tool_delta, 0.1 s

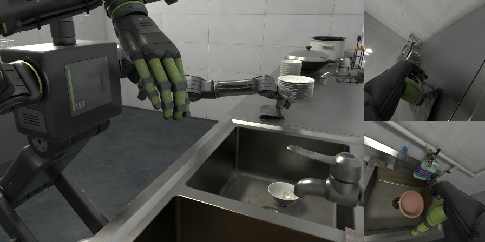R -36 140 460, 0 100 0, 61 0 -79, 96, tips 15 -12 123, 21 106 124, 4 106 125, -13 107 122, -28 104 102. L 438 403 1202, 16 89 43, -76 40 -52, 34, tips 16 -22 124, 21 -70 126, 4 -70 125, -12 -71 121, -28 -73 109. Camera 1248, 0 35 94, 100 1 0

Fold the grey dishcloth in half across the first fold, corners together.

R499500500500500500500 L501489486500500500499t499499500i500500499m500499500r500500500l500501500
